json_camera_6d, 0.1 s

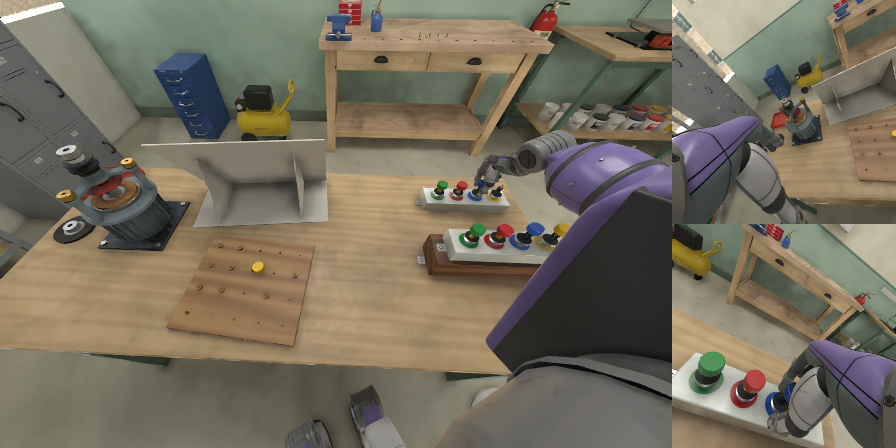R 432 -112 676, -2 60 80, 24 -77 59, 20, tips 15 19 124, 18 65 124, 6 43 74, -10 40 66. L -455 76 114, 0 60 80, 41 73 -55, 96, tips 15 12 123, 21 -106 124, 4 -106 125, -12 -107 122. Base. Head -24 53. Camera 566, 0 -60 -80
{"right": {"position": [0.432, -0.112, 0.676], "rotation": [-0.971, -0.202, 0.128, 0.238, -0.772, 0.589], "gripper": 0.020, "thumb": [0.015, 0.019, 0.124], "index": [0.018, 0.065, 0.124], "middle": [0.006, 0.043, 0.074], "ring": [-0.010, 0.040, 0.066]}, "left": {"position": [-0.455, 0.076, 0.114], "rotation": [0.913, -0.328, 0.243, 0.408, 0.731, -0.547], "gripper": 0.096, "thumb": [0.015, 0.012, 0.123], "index": [0.021, -0.106, 0.124], "middle": [0.004, -0.106, 0.125], "ring": [-0.012, -0.107, 0.122]}, "base": [0.000, 0.000, 0.000], "head": [-0.420, 0.926]}

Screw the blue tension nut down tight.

{"right": {"position": [0.447, -0.119, 0.679], "rotation": [-0.996, -0.077, 0.054, 0.094, -0.794, 0.601], "gripper": 0.029, "thumb": [0.015, 0.019, 0.124], "index": [0.014, 0.083, 0.125], "middle": [0.006, 0.044, 0.075], "ring": [-0.010, 0.041, 0.065]}, "left": {"position": [-0.452, 0.075, 0.113], "rotation": [0.913, -0.326, 0.246, 0.408, 0.731, -0.547], "gripper": 0.096, "thumb": [0.015, 0.012, 0.123], "index": [0.021, -0.106, 0.124], "middle": [0.004, -0.106, 0.125], "ring": [-0.012, -0.107, 0.122]}, "base": [0.000, -0.001, -0.003], "head": [-0.423, 0.926]}
